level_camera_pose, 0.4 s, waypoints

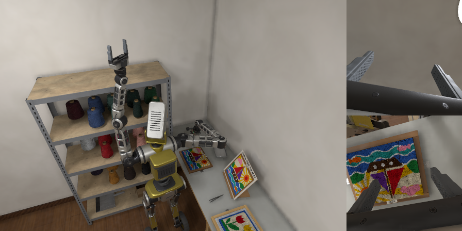R 145 1314 1438, -25 96 -9, -31 0 95, 95. L -306 318 1116, 8 -100 -6, -48 1 -88, 110. Base. Camera 1473, -2 58 82, 100 3 0
R536828609475596491469500595095 L423579529508400494452501412110 B500500500

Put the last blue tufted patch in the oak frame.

done
